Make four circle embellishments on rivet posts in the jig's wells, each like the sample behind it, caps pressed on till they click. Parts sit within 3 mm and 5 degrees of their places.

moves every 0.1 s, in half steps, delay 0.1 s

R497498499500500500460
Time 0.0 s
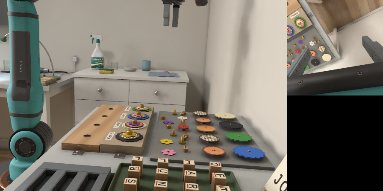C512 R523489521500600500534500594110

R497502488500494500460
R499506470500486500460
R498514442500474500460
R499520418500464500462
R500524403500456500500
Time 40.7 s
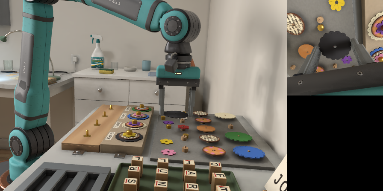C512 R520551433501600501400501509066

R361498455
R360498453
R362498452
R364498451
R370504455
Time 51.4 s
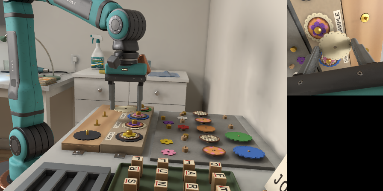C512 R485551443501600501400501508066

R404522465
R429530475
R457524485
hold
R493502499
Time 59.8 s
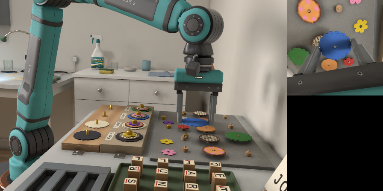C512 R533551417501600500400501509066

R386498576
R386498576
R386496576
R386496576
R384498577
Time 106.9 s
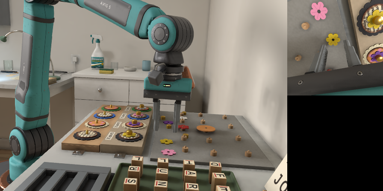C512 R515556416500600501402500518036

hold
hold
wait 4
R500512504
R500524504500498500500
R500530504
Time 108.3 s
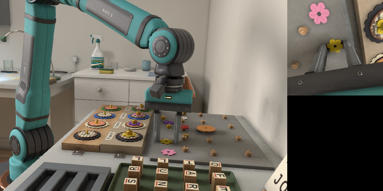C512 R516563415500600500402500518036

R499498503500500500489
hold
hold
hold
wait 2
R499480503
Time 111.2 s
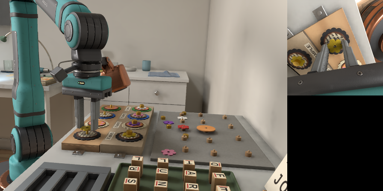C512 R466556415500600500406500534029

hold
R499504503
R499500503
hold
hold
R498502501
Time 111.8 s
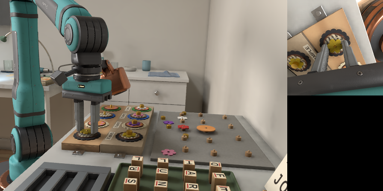C512 R466558415500600500406500534029

R499506503
R499506503
R499502503500500500510
R498498501500500500508
R498498501
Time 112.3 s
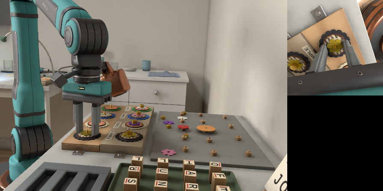C512 R466559415500600500406500534038

hold
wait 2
R499476503
R502456506
R520448518498498501500
R542458535500494500500
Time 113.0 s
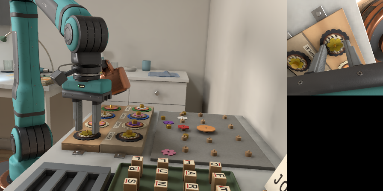C512 R466558415500600501406500534037

R570472556500490500500
R589482572500486500500
R602488582500482500500
R610494585499482498500
R611496589501482497500
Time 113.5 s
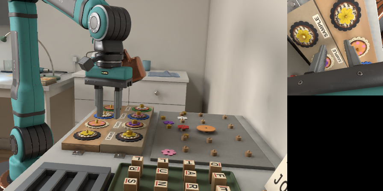C512 R480551426499600500404499527037

R614498590501482497500
R612498591502482499500
R611500589500482500500
R605508583500482500500
R597516575501484497500
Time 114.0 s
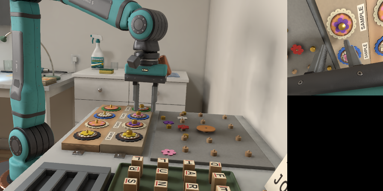C512 R501551441499600500401499516037

R579530561501488497500
R557542546501490497500
R533534528
R514520514
hold
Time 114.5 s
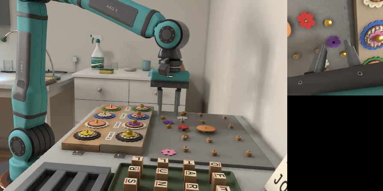C512 R520557455500600500400500506037

hold
hold
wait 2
R497498499
hold
hold
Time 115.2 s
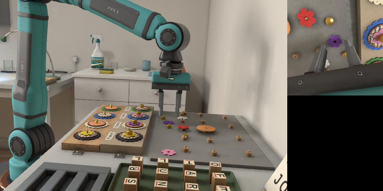C512 R520558456500600500400500505037

hold
R500512500
R500524500
R499530498
R498526501
R498516501
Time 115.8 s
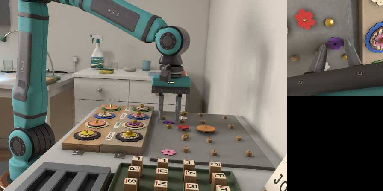C512 R520561455500600500400500505037

hold
hold
hold
R498498501500500500488
hold
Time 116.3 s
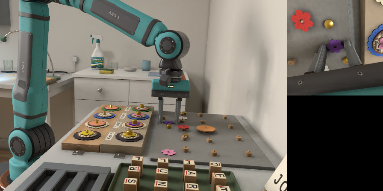C512 R520563455500600500400500505037

hold
hold
R498498501500500500495
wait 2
R498480501
R495458498
R475434491500504500500
R448426482500508500500
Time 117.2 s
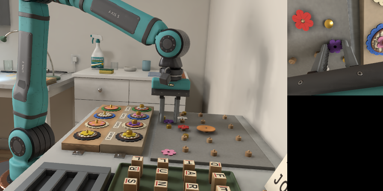C512 R520561455500600500400500505029

R417440471500514500500
R393462464500518500500
R377484457500520500500
R370494455500522500500
R367498454498522501500
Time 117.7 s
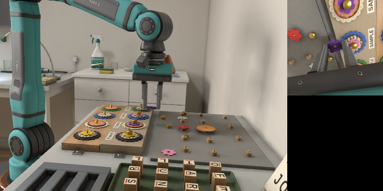C512 R504551449500600501401500515029

R367500454498522501500
R374504456499520503500
R385510460499518503500
R407522468499514503500
R430530476498510501500
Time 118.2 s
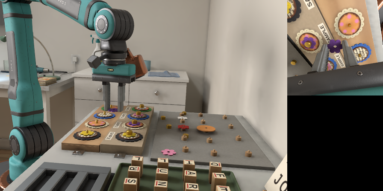C512 R478552440501600501404500529029

R458526487
hold
R493502499500502500500
hold
hold
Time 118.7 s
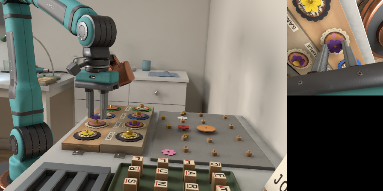C512 R468556437500600500406500534029

hold
R500502500
R500506500
R498510501
R499512503
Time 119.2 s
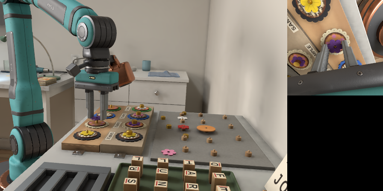C512 R469556437500600500406500534029

hold
hold
R498500501
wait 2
R498504501
R498506501
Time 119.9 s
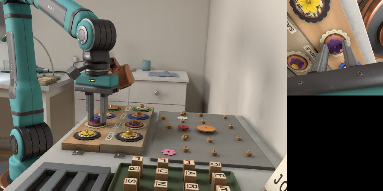C512 R468558437500600500406500534029

R498506501
R498502501500500500510
R498500501500500500508
hold
hold
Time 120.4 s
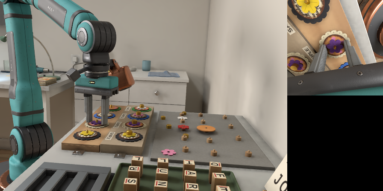C512 R468559437500600500406500534037

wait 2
R501476502
R502456499
R518448486500496500500
R536458471500492500500
R564472450500486500500
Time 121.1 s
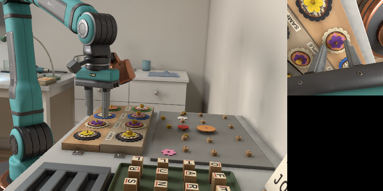C512 R470553436500600500406500533037

R582484437500482500500
R594490428500480500500
R598496422500480500500
R598496422498480501500
R600498421497480499500
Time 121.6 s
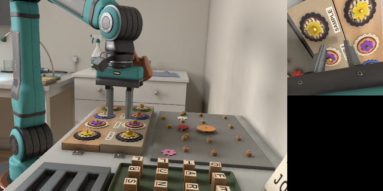C512 R485551424500600501403500522037

R600498421499478498500
R600500421499480498500
R593506426499480498500
R585516433499482498500
R567530447500486500500
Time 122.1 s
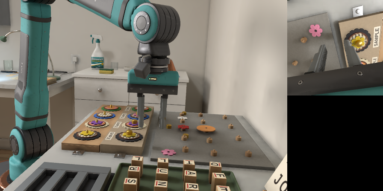C512 R506551407500600500400500508037

R551540462500490500500
R530534479
R514518492497496499500
R502504499
hold
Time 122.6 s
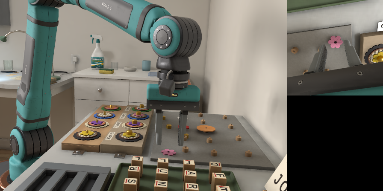C512 R516558398500600501400500500037

hold
hold
R499510503
R499524503
R499530503
R499524503
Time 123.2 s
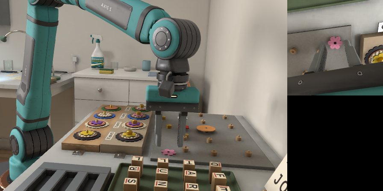C512 R516560399500600500400500500037

R499514503
hold
R499502503
hold
R498498501500500500488
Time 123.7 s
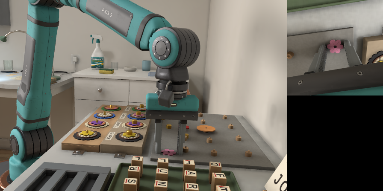C512 R516563399500600500400500500037

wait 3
R499498503500500500495
hold
hold
R499480503
R496458506500502500500
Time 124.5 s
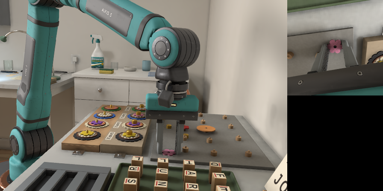C512 R516563398500600500400500500029

R483434522500504500500
R468426543500508500500
R449438570500510500500
R433462590500514500500
R423482602500516500500
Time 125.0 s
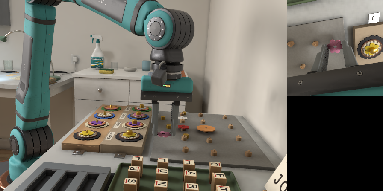C512 R512553404500600500400500503029

R419492608500518500500
R415496610500518500500
R415498610500518500500
R415498610500518500500
R416498612500518500500
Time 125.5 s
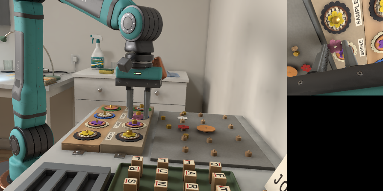C512 R496551426500600500401500516029

R416498612502518499500
R417500609503516501500
R421504603503516501500
R427510592501514502500
R442522575500512500500
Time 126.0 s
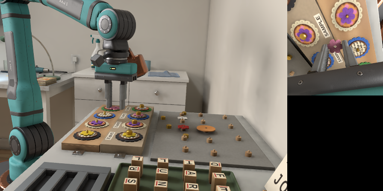C512 R480551446500600500404500527029

R458528556500510500500
R475524534
R487514516
hold
hold
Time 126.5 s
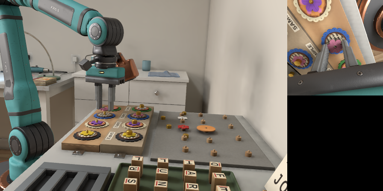C512 R471556460500600500406500534029

hold
R498500501
R498504501
R498510501
R500512500
R500510500
